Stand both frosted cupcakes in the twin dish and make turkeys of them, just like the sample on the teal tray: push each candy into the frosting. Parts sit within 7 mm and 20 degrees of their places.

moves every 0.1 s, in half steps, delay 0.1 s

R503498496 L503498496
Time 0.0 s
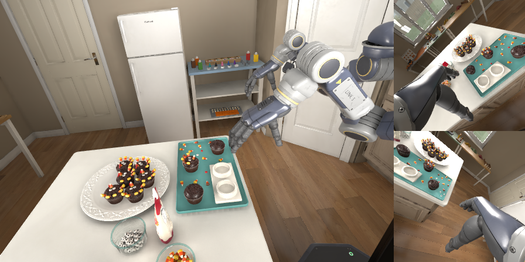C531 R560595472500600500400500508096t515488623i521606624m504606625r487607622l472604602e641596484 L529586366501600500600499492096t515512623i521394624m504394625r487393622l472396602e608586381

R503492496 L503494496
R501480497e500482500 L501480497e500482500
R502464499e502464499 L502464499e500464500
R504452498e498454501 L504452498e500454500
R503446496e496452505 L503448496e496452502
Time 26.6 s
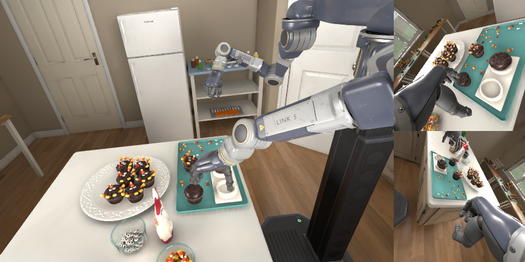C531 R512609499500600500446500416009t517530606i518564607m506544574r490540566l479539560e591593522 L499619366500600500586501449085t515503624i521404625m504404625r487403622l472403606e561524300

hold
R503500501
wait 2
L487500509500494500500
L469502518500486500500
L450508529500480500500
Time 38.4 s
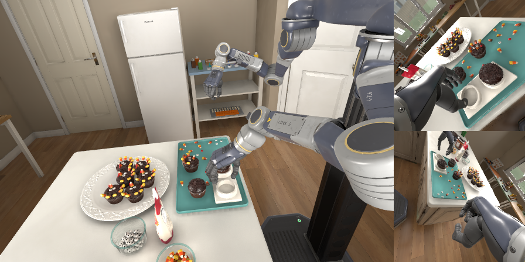C531 R512609499500600500446500416009t517530606i518564607m506544574r490540566l479539560e591593522 L508626380500600500599500488040t515481625i521426625m504426625r488425621l472423609e555552303

hold
L504486498t500505500i500495500m500495500r500495500l500495500
L502472499t500514500i500487500m500486500r500486500l500486500
L497460499500506500500t500521500i500479500m500479500r500481501l501483498
L489458501500516500500m500483500r500484500l501487497
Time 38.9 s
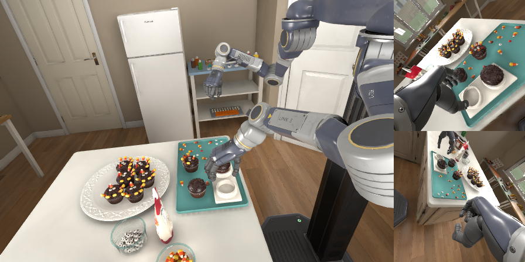C531 R512609499500600500446500416009t517530606i518564607m506544574r490540566l479539560e591593522 L508621380500600500599500486064t515492625i521414626m504413625r488413622l472410609e555549302

L473470500500534500500r500490500l500493497e500436496
L458488502500550500500
L452502503500556500500
L450510504502556499500
L456510503502550499500
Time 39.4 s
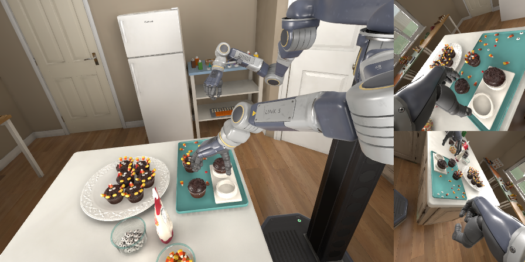C531 R512609499500600500446500416009t517530606i518564607m506544574r490540566l479539560e591592522 L497619380501600500584499446084t515502625i521404625m504404625r488403622l473406607e551530305

L462508502501538502500e467448540
L469510501500530504500e484508513
L473512500499528503500e500562487
L477520499501530502500e509600477
L478536498502530499500
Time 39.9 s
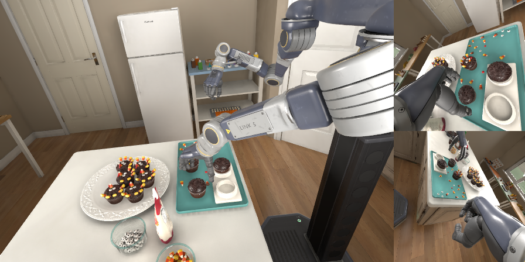C531 R512609500500600500446500416009t517530606i518564607m506544574r490540566l479539560e591593522 L488622381500600500563500423084t515502625i521404625m504404625r488403622l473406607e548535307

L484542499500524500500
L495538503
L501524502
hold
hold
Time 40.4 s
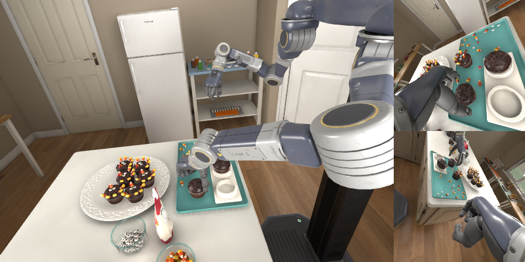C531 R512609500500600500446500416009t517530606i518564607m506544574r490540566l479539560e591593522 L486630381500600500555500416084t515502625i521404625m504404625r488403622l473406607e547547307

hold
L502500499
hold
hold
hold
L501512497t500497500i500504500m500504500r500504500l500505502
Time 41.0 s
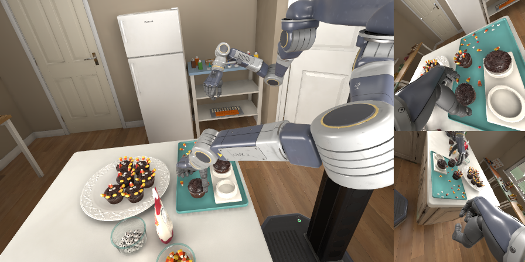C531 R512609499500600500446500416009t517530606i518564607m506544574r490540566l479539560e591593522 L486630381500600500555500416084t515502625i521404625m504404625r488403622l473406607e547547307

L501526497t500489500i500512500m500512500r500512500l500513502
L501532497i500512500m500512500
L501528497t500490500i500512500m500512500r500512500l500511500
L502518499t500490500i500512500m500512500r500512500l500502499
Lt500490500i500506500m500505500r500506500l500504500
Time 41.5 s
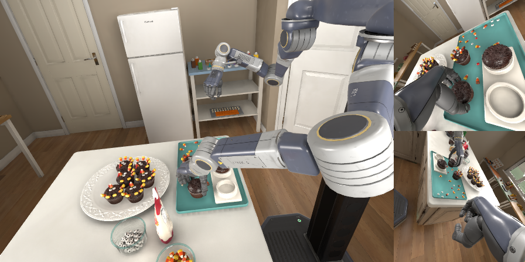C531 R512609499500600500446500416009t517530606i518564607m506544574r490540566l479539560e591593522 L485637380500600500555500416059t515491625i521417625m504418625r488417622l473421609e548553308

L504502498t500490500i500505500m500505500r500505500
Lt500501500i500501500m500501500r500506500l500505500e500498500
Lt500497499i500505499m500504499r500507500l500504500
Lt500496499i500506499m500504499r500506500l500504500
hold
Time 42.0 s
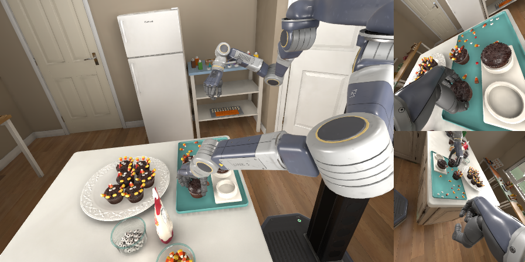C531 R512609499500600500446500416009t517530606i518564607m506544574r490540566l479539560e591593522 L485637380500600500555500416049t515487624i521423625m504424625r488428622l473426609e547553308

Li500504500m500503500l500502500
Lt500495500i500504500m500503500r500502500l500502500
hold
Lt500494500i500504500m500503500r500502500l500502500
Li500504500m500503500r500502500l500502500
Li500504500r500503500
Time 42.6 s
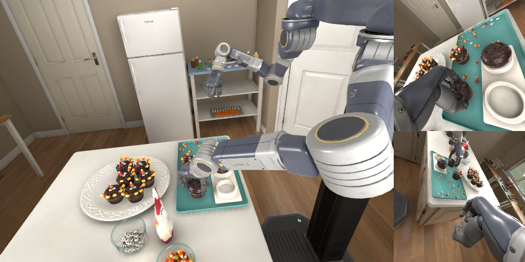C531 R512609499500600500446500416009t517530606i518564607m506544574r490540566l479539560e591593522 L485638380500600500555500416043t515484624i521426625m504427625r488431622l473430609e547553308

Lt500494499i500505499m500504499l500502500
Lr500503500l500502500
Lt500495500i500504500m500503500
hold
Lt500497500i500502500
Li500503500r500502499l500501500
Lm500503500l500502500
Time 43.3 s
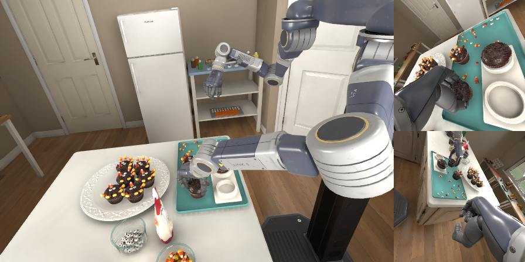C531 R512609499500600500446500416009t517530606i518564607m506544574r490540566l479539560e591593522 L485638380500600500555500416042t515485625i521428626m504429625r488433622l472432609e547553308

hold
Lr500502500
hold
hold
hold
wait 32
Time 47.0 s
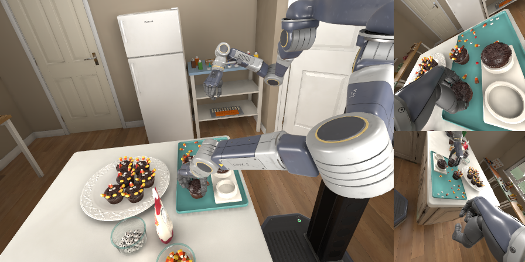C531 R512609499500600500446500416009t517530606i518564607m506544574r490540566l479539560e591593522 L485638380500600500555500416041t515485625i521428626m503430626r488435622l472434609e547553308

L502498499
L502490499
L502482499
L502476499
L503474501
L503482501e499486498
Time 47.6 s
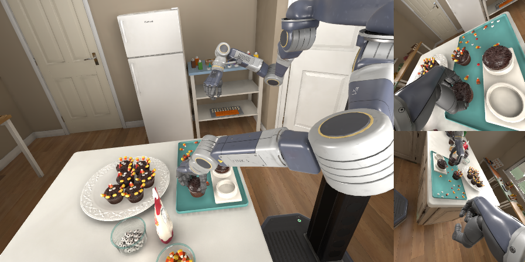C531 R512609499500600500446500416009t517530606i518564607m506544574r490540566l479539560e591593522 L485633380500600500555500416041t515485625i521428626m503430626r488435622l472434609e548550308

L502492499e498496501
Le500500500
hold
hold
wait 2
L509480500500494500500
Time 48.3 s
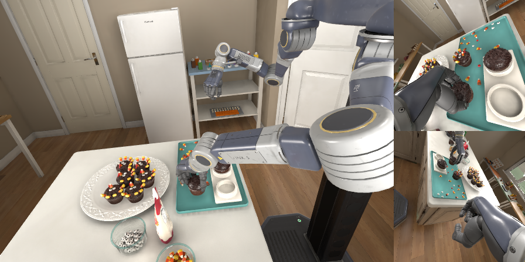C531 R512609499500600500446500416009t517530606i518564607m506544574r490540566l479539560e591593522 L485632380500600500555500416041t515485625i521428626m503430626r488435622l472434609e548549307

L515464499500486500500i500502499m501501499r500499500l500498500
Re500500500 L524464499500476500500t500494500i500500499m501499500r500495500l500494500e496426500
L529476499500470500500i500499500m500497500r500492500l500491500e491416509
L534482500502470499500t500493500i500499500e496436509
L537486501501468497500t500493499m500499499e511484492
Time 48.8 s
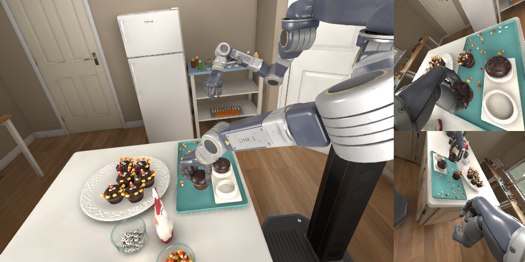C531 R512609499500600500446500416009t517530606i518564607m506544574r490540566l479539560e591593522 L490625380500600499569500428043t515484625i521426626m504427626r488429622l472427609e547531308

L538488500502466499500t500493499i499502499e533544469
Re500500500 L538488498500462500500t500493499i499503499e542576464
L541488497500456500500t500495499r500501500l500501500e540580472
L544492497500452500500t501492499i500504499m500502499r500505500l500505500e530572484
L545498499500450500500e519568497
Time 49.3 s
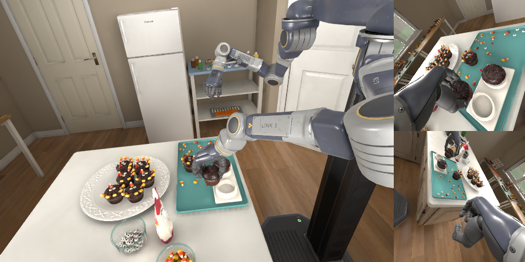C531 R512609499500600500446500416009t517530606i518564607m506544574r490540566l479539560e591593522 L501622380501600500590500457041t515481624i521425625m504425625r488427622l472425609e557548301

L540506499498456501500i500504500e509560504
L531520499498466501500m500502500e502554512
L520528499500478500500t500494499e501540511
L511528499
L504520498
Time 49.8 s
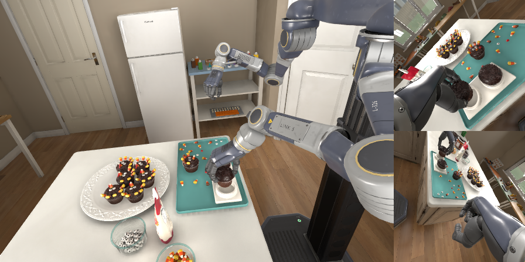C531 R512609499500600500446500416009t517530606i518564607m506544574r490540566l479539560e591593522 L508627380500600500599500487039t515480624i521426626m504426625r488431622l472430609e559561302

Lt500494499
L503502501
hold
Li500504499
hold
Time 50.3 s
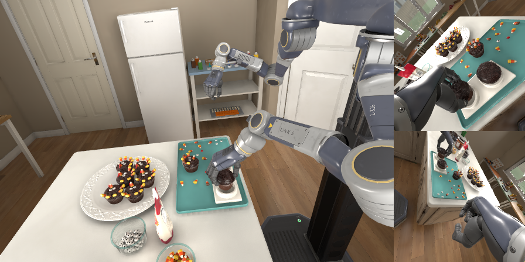C531 R512609499500600500446500416009t517530606i518564607m506544574r490540566l479539560e591593522 L509629380500600500599500487039t515480624i521426626m504426625r488431622l472430609e559562303

hold
hold
hold
hold
hold
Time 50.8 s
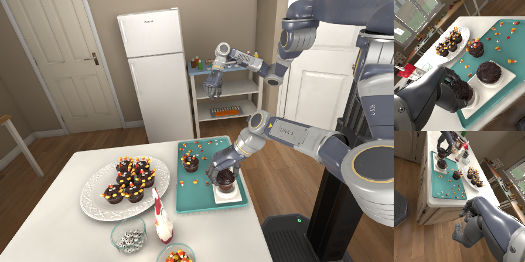C531 R512609499500600500446500416009t517530606i518564607m506544574r490540566l479539560e591593522 L509629380500600500599500487038t515480624i521426625m504426625r488431622l472430609e559562303

L504502498
L505506497t500493499i500504500
L505512497500504500500
L504516498500510500500t500492499m500502500
L502516499500518500500
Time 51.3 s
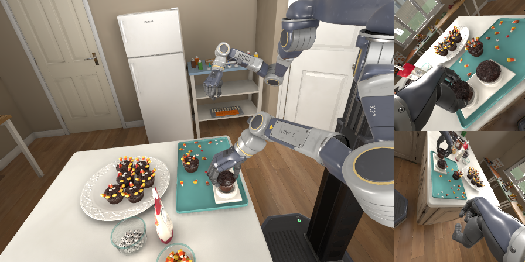C531 R512609499500600500446500416009t517530606i518564607m506544574r490540566l479539560e591593522 L509631380500600500599500485038t515479624i521426626m504426625r488431622l472430609e560562302

L502514499500528500500t500494499
L504514498500542500500r500502499l500501500e496452488
L504512500501554502500t500496500i500503500e485430492
L507508501500564500500t500497500e464402505
L507506501500568500500i500502500r500501500e441374529
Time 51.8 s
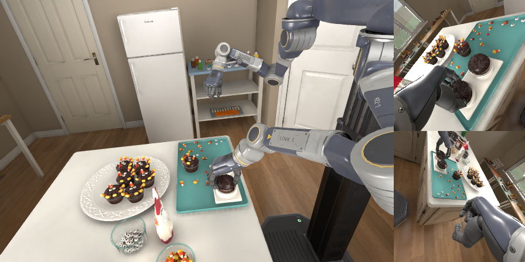C531 R512609499500600500446500416009t517530606i518564607m506544574r490540566l479539560e591593522 L510635380500600500586500450039t515480625i521426626m504427626r488432622l472430609e557547301

L504502500502570499500
L504500498502568499500
L499496498501554502500t499496499e442416580
L504496500500538500500t499496499e474466541
L508498498501522497500
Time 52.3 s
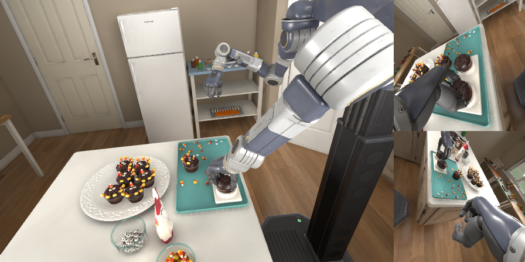C531 R511609500500600500446500416009t517530606i518564607m506544574r490540566l479539560e591593522 L509635380499600500545500411040t516481625i521426626m504427626r488432622l472431609e541520317

Lt499496500
hold
hold
hold
hold
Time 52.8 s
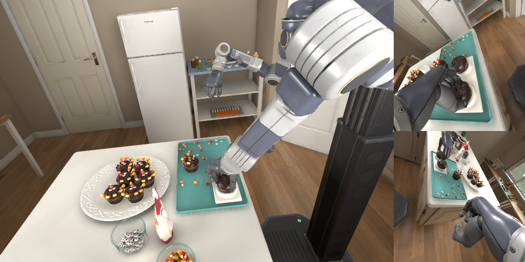C531 R512609499500600500446500416009t517530606i518564607m506544574r490540566l479539560e591593522 L510634380500600500539500408041t515482625i521426626m504427626r488432622l472431609e540519318

hold
hold
hold
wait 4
Le501504497
Le504510491
